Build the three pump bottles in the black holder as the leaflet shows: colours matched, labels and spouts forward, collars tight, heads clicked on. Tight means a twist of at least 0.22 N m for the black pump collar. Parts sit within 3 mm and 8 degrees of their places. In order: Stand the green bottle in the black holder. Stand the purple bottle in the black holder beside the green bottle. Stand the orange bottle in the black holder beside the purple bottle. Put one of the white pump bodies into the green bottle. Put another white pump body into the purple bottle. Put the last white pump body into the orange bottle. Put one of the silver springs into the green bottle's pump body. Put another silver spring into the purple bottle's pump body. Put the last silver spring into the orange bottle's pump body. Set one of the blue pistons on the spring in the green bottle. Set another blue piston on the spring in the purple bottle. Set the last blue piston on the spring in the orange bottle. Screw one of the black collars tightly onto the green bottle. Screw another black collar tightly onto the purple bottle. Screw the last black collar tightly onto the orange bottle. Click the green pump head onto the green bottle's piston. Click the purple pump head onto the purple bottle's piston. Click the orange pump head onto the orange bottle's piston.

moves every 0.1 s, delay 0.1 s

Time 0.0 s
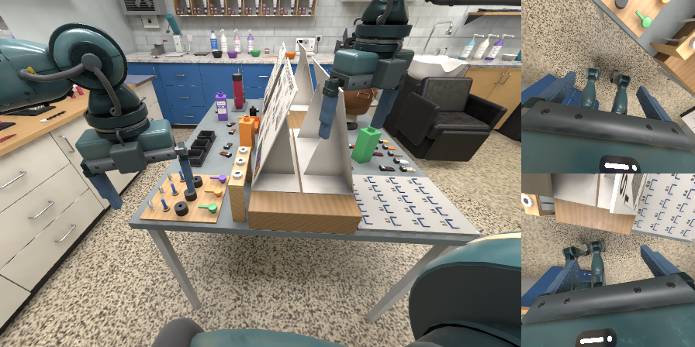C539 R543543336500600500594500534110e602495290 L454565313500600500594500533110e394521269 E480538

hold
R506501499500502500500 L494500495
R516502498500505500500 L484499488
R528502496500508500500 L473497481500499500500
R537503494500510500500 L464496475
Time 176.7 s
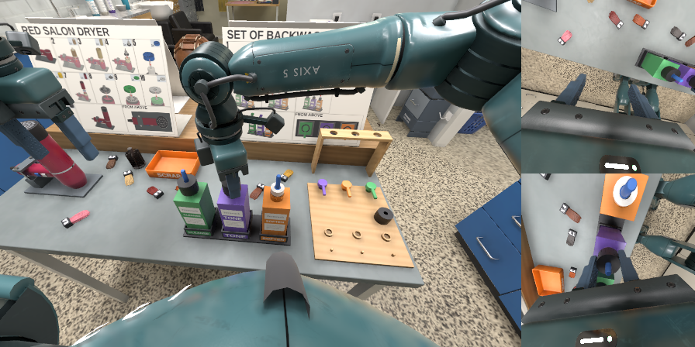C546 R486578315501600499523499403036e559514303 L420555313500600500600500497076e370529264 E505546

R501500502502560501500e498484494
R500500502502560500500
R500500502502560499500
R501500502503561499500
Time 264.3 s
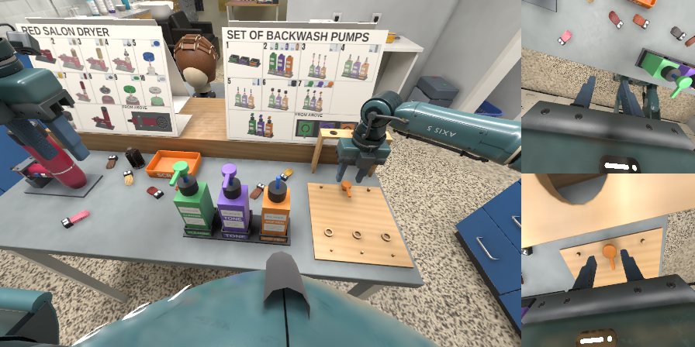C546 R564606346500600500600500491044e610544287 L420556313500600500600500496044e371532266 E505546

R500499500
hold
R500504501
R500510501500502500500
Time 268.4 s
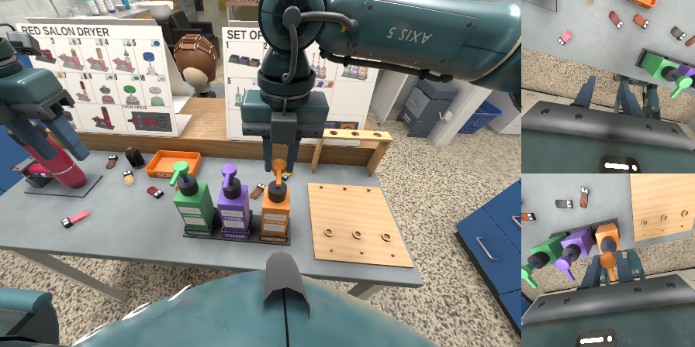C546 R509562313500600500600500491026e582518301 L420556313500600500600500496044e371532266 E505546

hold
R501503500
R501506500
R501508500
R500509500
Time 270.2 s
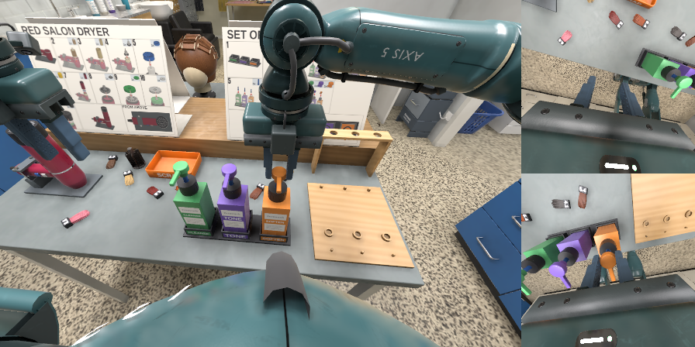C546 R509566313500600500600500491026e582521301 L420556313500600500600500496044e371532266 E505546

hold
R500499500500500500518
hold
hold
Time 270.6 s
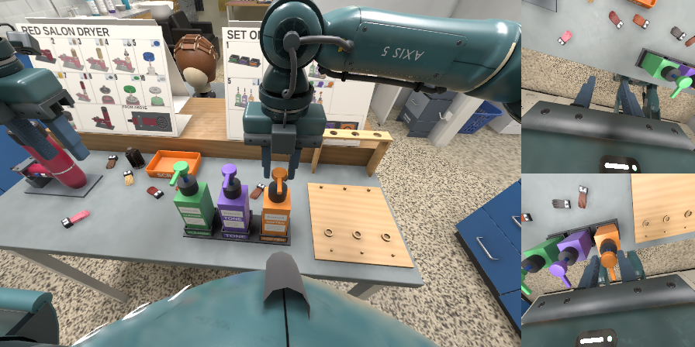C546 R509566313500600500600500491037e582521301 L420556313500600500600500496044e371532266 E505546

hold
R500499500
R502489499
R507479499
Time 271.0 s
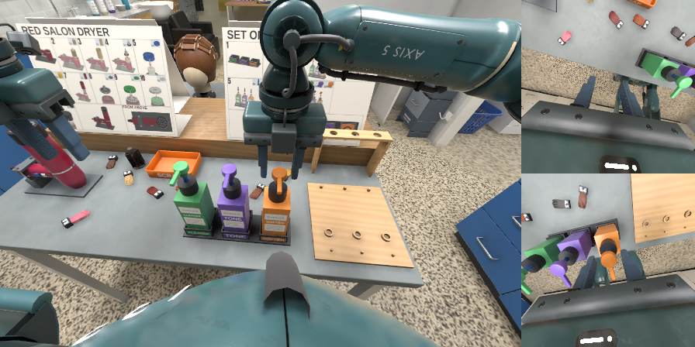C546 R509565313500600500600500491044e582521301 L420556313500600500600500496044e371532266 E505546

R522478496500501500500
R538485492
R547490490500501500500
R549493489
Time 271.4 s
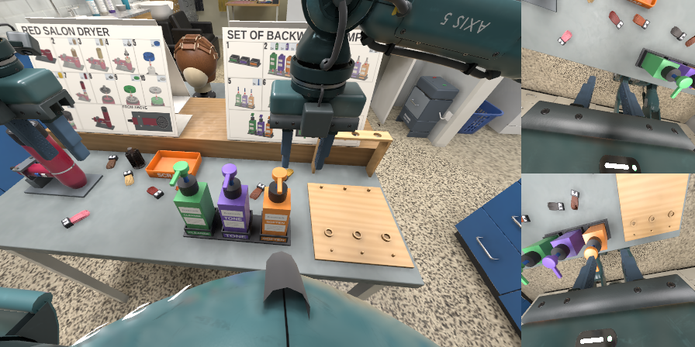C546 R521557311500600501600500490044e590518297 L420556313500600500600500496044e371532266 E505546

R549495489499501500500e542503472
R550497489499502499500e542499466
R550498489e539498463
R549499489499501500500e537504461
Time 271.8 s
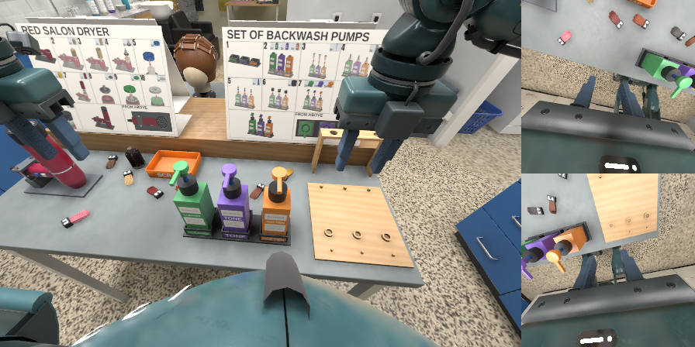C546 R542555306500600501599500488044e609519285 L420555313500600500600500496044e371532266 E505546

R549500490499501500500e534510461
R549501490e530513461
R548500490500501499500e526513461
R545500490e522513462
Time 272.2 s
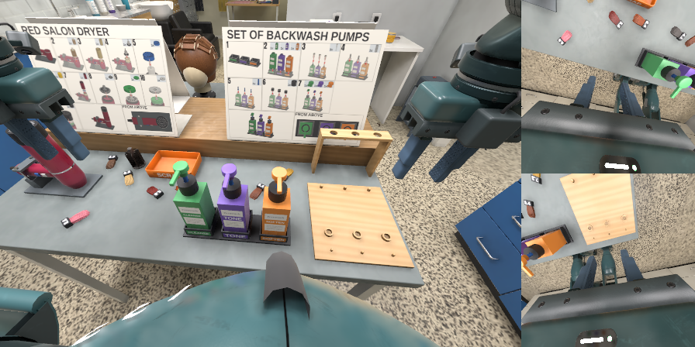C546 R563555302500600500599500487044e623522268 L420555313500600500600500496044e371532266 E505546

R536500492500501500500e515510469
R524500495
R512500498
hold
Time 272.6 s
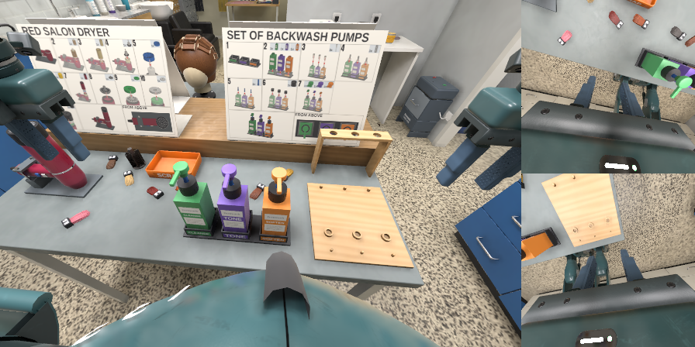C546 R577556298499600501599501486044e630527254 L420556313500600500600500496044e371532266 E505546

hold
hold
hold
hold
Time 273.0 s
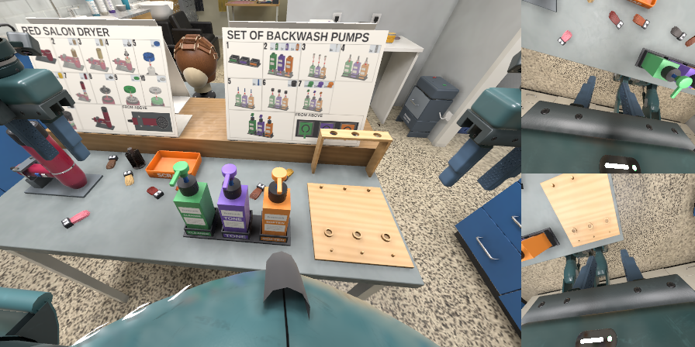C546 R577556298500600500599500486044e631527254 L420556313500600500600500496044e371532266 E505546

hold
hold
hold
hold
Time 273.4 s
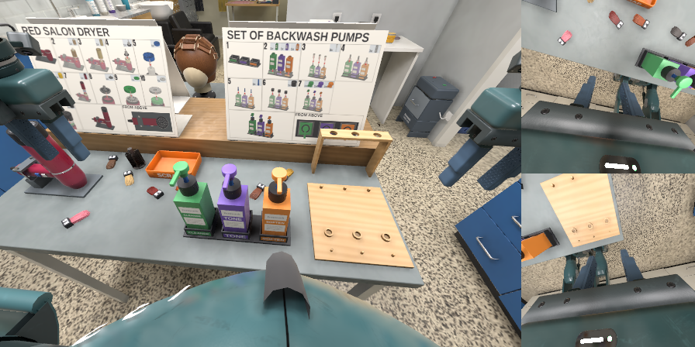C546 R577556298500600500599500486044e631527254 L420556313500600500600500496044e371532266 E505546

done
